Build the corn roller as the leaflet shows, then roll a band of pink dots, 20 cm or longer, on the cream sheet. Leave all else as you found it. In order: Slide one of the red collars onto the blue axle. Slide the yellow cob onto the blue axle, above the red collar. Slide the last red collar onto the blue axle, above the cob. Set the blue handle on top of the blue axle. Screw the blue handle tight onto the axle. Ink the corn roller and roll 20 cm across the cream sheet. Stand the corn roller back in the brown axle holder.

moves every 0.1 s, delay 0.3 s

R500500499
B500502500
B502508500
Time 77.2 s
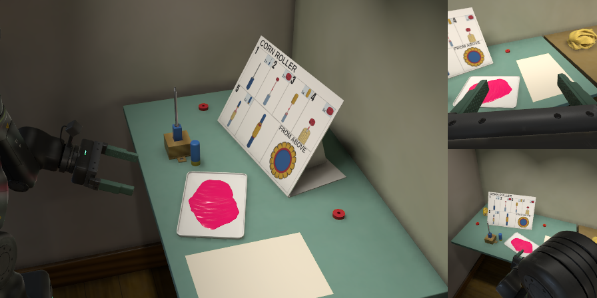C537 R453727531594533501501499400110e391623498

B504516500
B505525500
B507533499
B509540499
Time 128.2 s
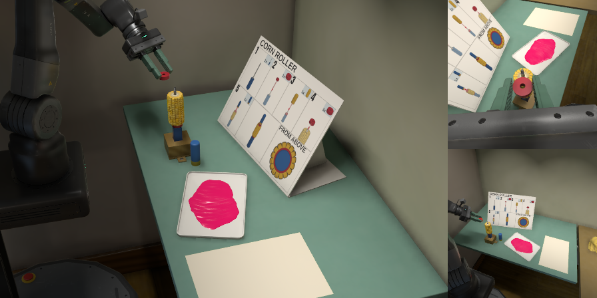C537 R464724639556558441427500431031e395623624

R504499495
R509499491
R514499486
R516500484
R513503486
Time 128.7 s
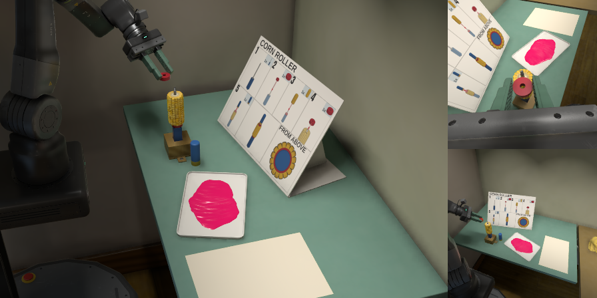C537 R465724637556558441427500431031e396623623

R508507491
R503509496
R501509499
R500507499
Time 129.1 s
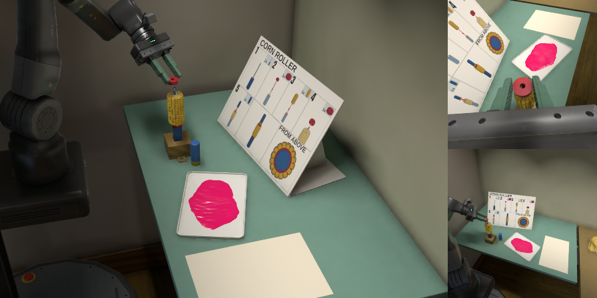C537 R471725632556559441427500431031e398623622

R499506499
hold
R500501500
hold
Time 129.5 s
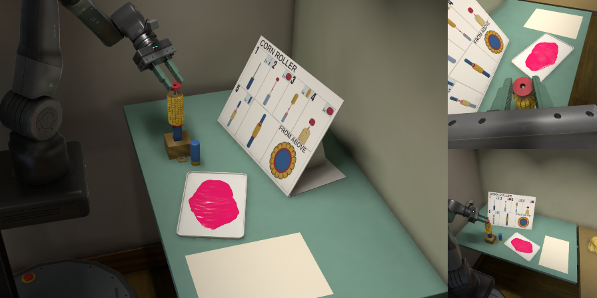C537 R472729631556558441427500431031e400624624

hold
R499501499
R499503499
R500505499
R500506499
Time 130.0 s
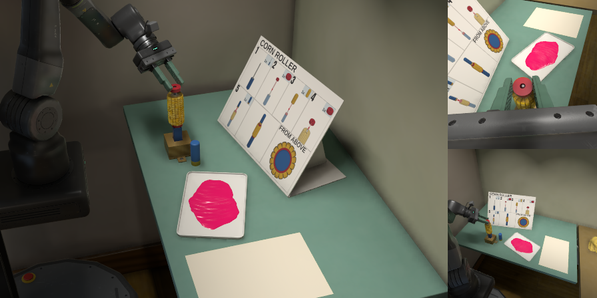C537 R472730631556558441427500431031e401624625

R500506499
R500505499
R500503499
R499501499
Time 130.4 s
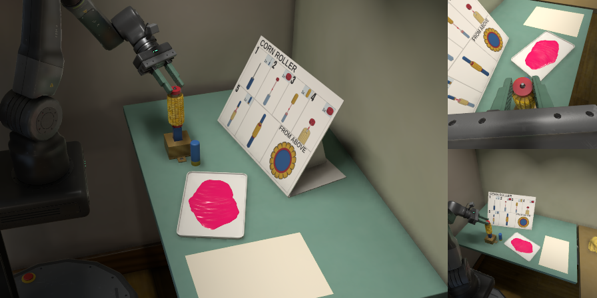C537 R472732631556558441427500431031e402625626

hold
hold
hold
R500500499500500500517
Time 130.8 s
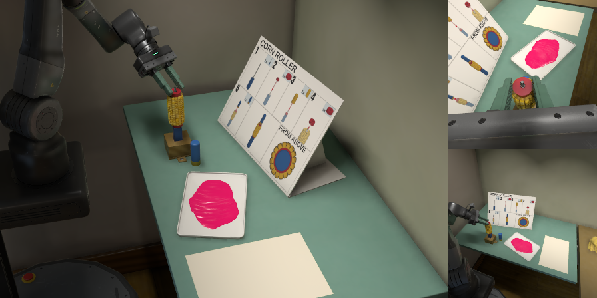C537 R472733631556558441427500431031e402625627

hold
hold
hold
hold
R496498503
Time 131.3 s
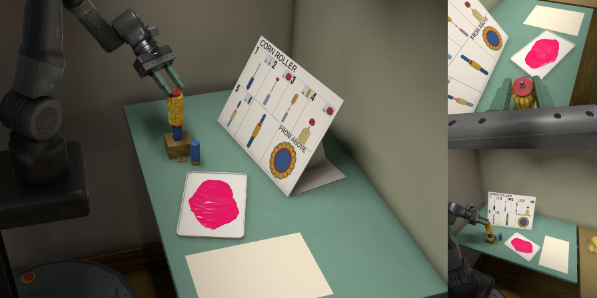C537 R472733631556558441427500431044e402625627

R491496508501500500504
R484490513502500501500
R478482514503500502500
R489481504510502506500
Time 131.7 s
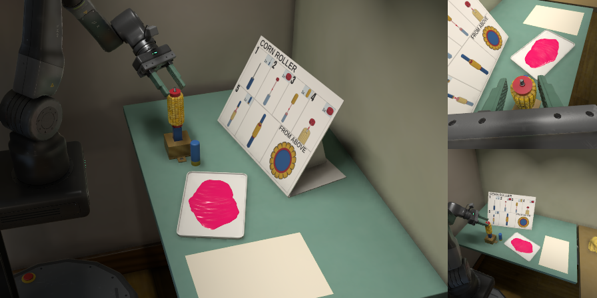C537 R471733632556559441427500431052e402625627

R509485489519506512500
R525496476524508516500
R529509470524508517500
R527521471523509517500
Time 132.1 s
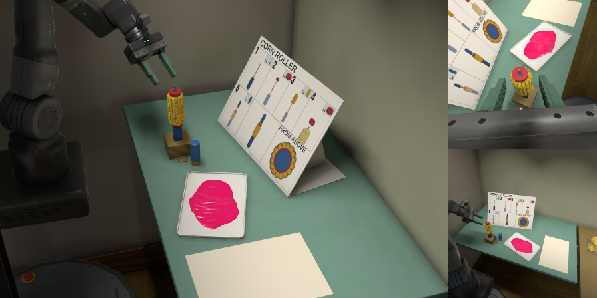C537 R467726634547572449424504435052e394621616

R523531474523510517500
R520539478522510517500
R517545482520510516500
R512547489516508512500
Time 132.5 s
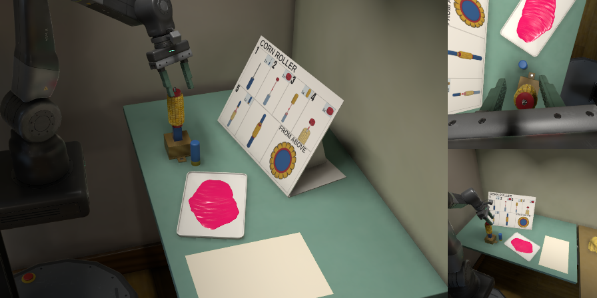C537 R478734622521595476415505447052e400621609

R507546495511506507500
R502536499505503504500
R500525500
R499513500
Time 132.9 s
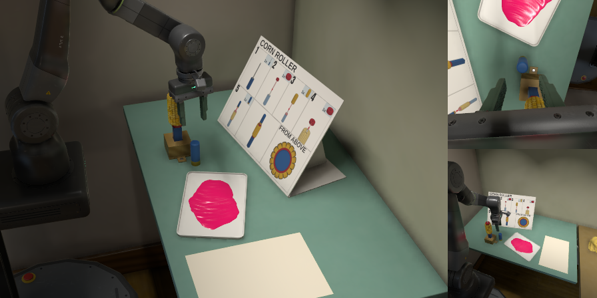C537 R484754617501600499409501459052e420627611

hold
hold
hold
hold
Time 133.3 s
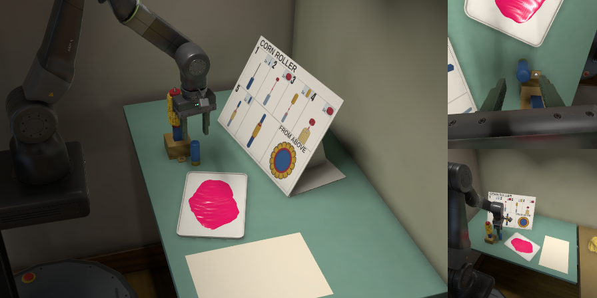C537 R484761617500600500409500460052e426630613

hold
hold
R498499500
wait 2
R499506500
R499514500
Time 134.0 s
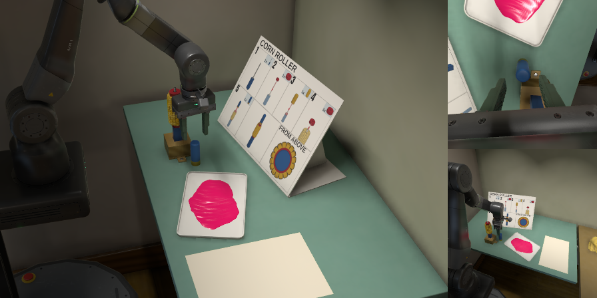C537 R484761617500600500409500460052e426630613

R499523499
R499527499
R499524499501501500500
R499519499
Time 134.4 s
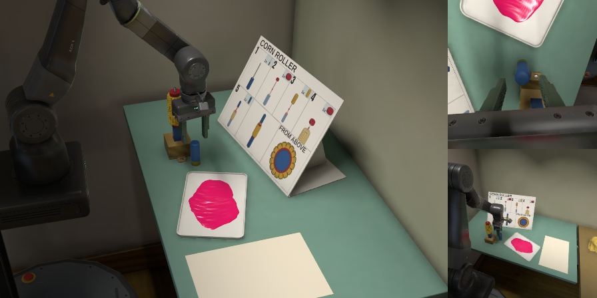C537 R484765617500600500409500460052e428631613

R499514499
R499510500
R499505500
hold
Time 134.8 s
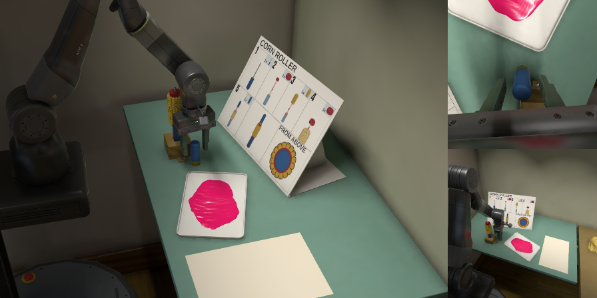C537 R483775617500600501408500460052e436636616

hold
R500499499500500500465
hold
R499499500
hold
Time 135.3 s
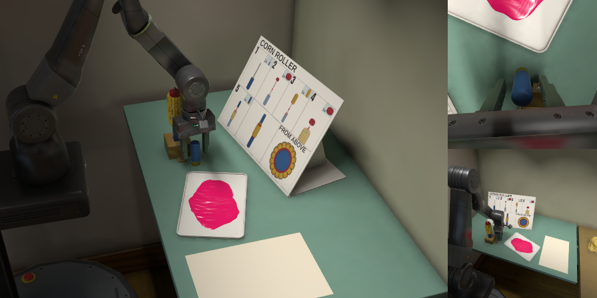C537 R483777617500600501408500460052e438638617

hold
hold
hold
hold
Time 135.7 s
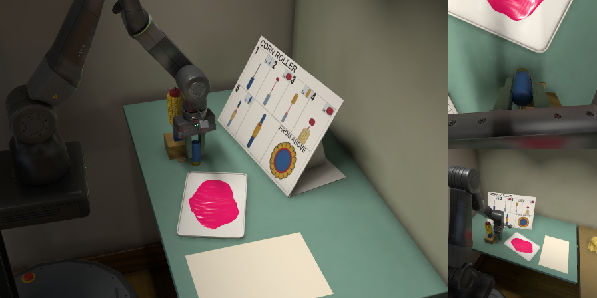C537 R484777617500600501408500460026e438638617

R499491499500499499500
R499480499500498499500
R499466498500492500500
R499454496499485501500
R496447497499477501500
R494445499500471500500
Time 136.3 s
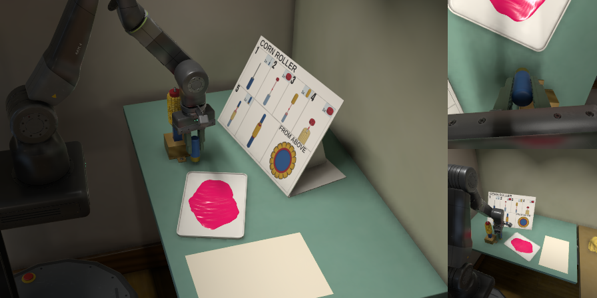C537 R484769617500600501411500455026e432633614

R492447501501469500500
R490450503501468501500
R489453505500467501500
R488456507500467500500
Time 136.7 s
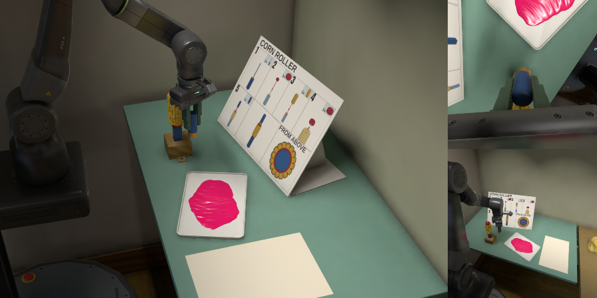C537 R481746616500600500435500424026e414624608

R486460510500468500500
R484465513500468500500
R482473520500467500500
R481482525500469500500
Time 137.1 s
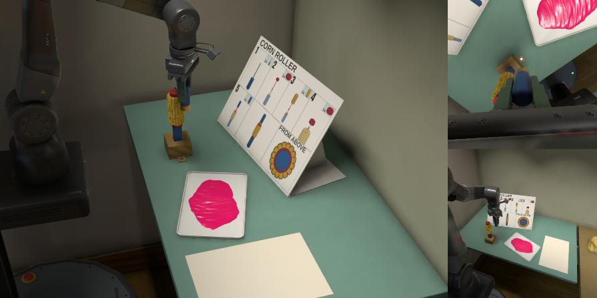C537 R477729619500600500473500404026e402621604

R483492523500475500500
R487498518501483500500
R493500509501491501500
R498500503
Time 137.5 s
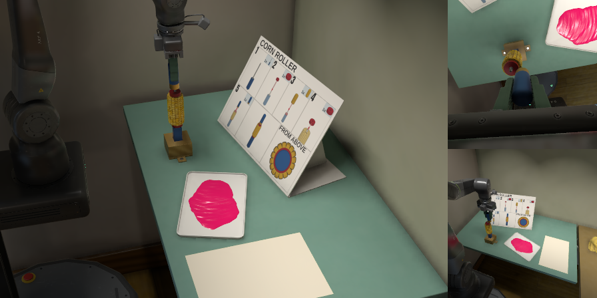C537 R470718628500600499520499402026e392619602

R500500500
hold
R501500499
R505501501
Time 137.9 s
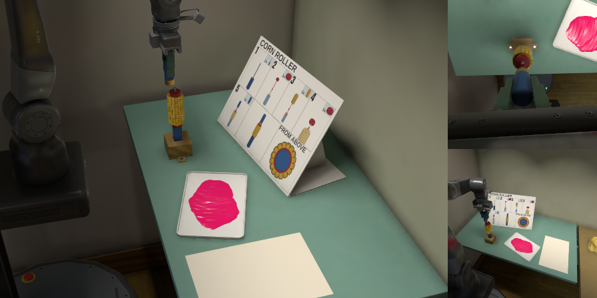C537 R467719631499600500531500405026e390619602

R510502502
R508506502
R503510501
R500509500
R500507499
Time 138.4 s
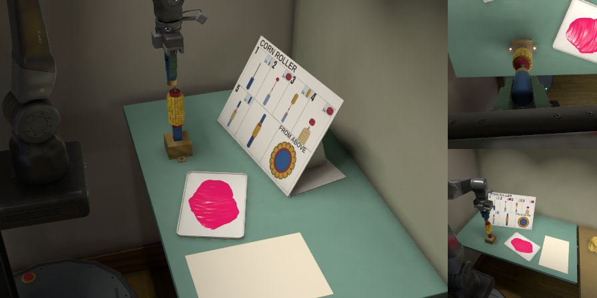C537 R469719632499600500531500405026e393619603

hold
hold
R499499500
hold
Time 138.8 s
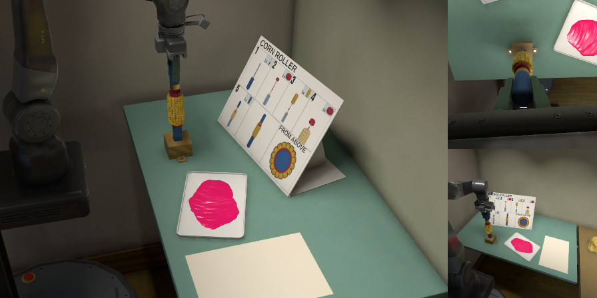C537 R471723632499600500531500405026e395620604

R499500500
R500502500
R500504499500504500500
R499503499500523500500
R499501500500544500500
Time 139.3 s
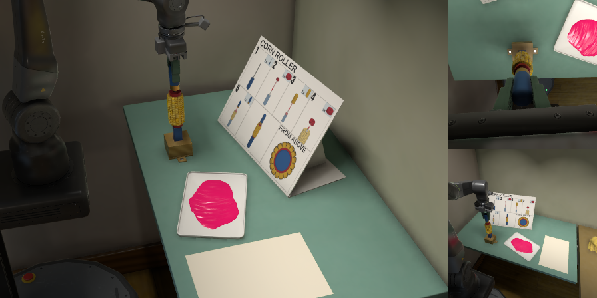C537 R471724632499600500531500405026e395620604

R499501500500554500500
R500501500500556500500
R500501499500556500500
R500501499500557500500
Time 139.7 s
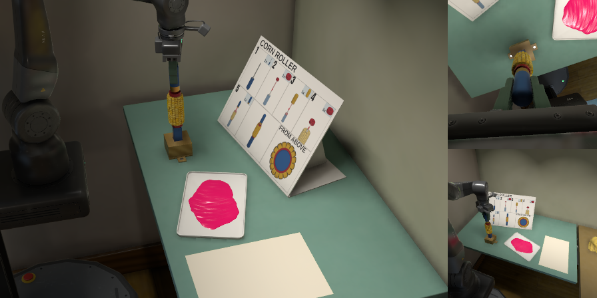C537 R470724632499600500488500401026e395620604

R500501499500557500500
R500501499500556500500
R500501500499556500500
R500501500499557500500
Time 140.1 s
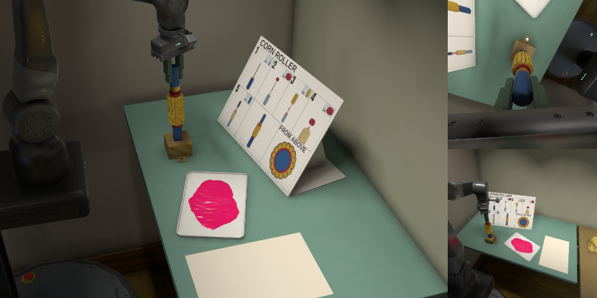C537 R471724632500600501418500443026e395620604

R499501499499557500500
R499501499500556500500
R499501499500556500500
R500501499499557500500
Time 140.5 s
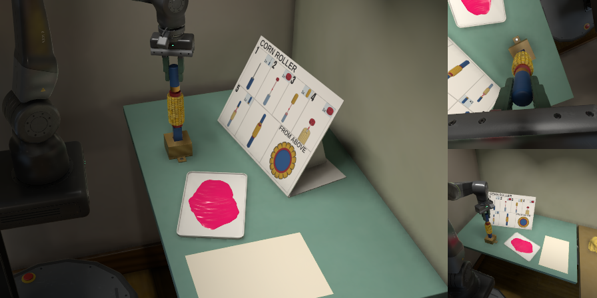C537 R471724632500600501403500522026e395620604

R500501499499557500500
R500501499500556500500
R499501499500556500500
R499501499500557501500
